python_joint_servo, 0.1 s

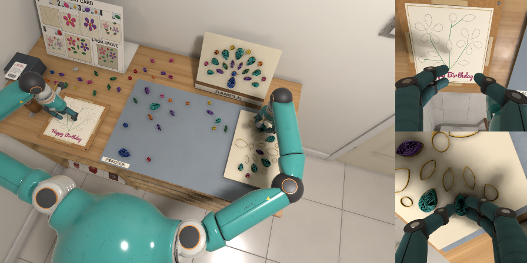R joints 123 80 -81 71 101 -95 -39, 611 -390 844, -1 1 -100, 52 85 0, 15, tips 0 -17 146, 12 15 147, -12 15 147. L joints 146 114 -89 121 -68 103 -51, 393 384 912, 1 0 -100, 0 -100 0, 40, tips 0 29 145, 12 -28 147, -12 -28 147. Torso joints 279. Base. Camera 102 -242 1812, 39 11 -92, 29 -96 1
right.servo_j([2.155, 1.393, -1.408, 1.247, 1.767, -1.657, -0.676])
right.gripper.move(0.015)
right.move_thumb(0.000, -0.017, 0.146)
right.move_index(0.012, 0.015, 0.147)
right.move_middle(-0.012, 0.015, 0.147)
left.servo_j([2.541, 1.989, -1.545, 2.104, -1.186, 1.797, -0.892])
left.gripper.move(0.040)
left.move_thumb(0.000, 0.029, 0.145)
left.move_index(0.012, -0.028, 0.147)
left.move_middle(-0.012, -0.028, 0.147)
torso.move(0.279)
base.move(0.000, 0.000, 0.000)

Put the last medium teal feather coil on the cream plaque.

right.servo_j([2.150, 1.394, -1.407, 1.249, 1.767, -1.653, -0.676])
right.gripper.move(0.001)
right.move_thumb(0.000, -0.010, 0.143)
right.move_index(0.012, 0.011, 0.145)
right.move_middle(-0.012, 0.010, 0.145)
left.move_thumb(0.000, 0.030, 0.146)
